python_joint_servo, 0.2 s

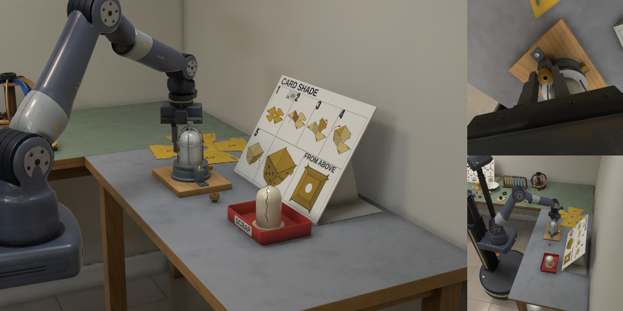R joints -33 45 70 0 66 -37, 504 285 81, -1 0 -100, 94 -34 0, 25. Torso joints 395. Camera -24 -1437 632, 35 89 -30, 93 -37 0
arm.servo_j([-0.569, 0.778, 1.216, 0.000, 1.153, -0.651])
arm.gripper.move(0.025)
torso.move(0.395)

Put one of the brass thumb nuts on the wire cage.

arm.servo_j([-0.569, 0.781, 1.215, -0.001, 1.153, -0.659])
arm.gripper.move(0.040)
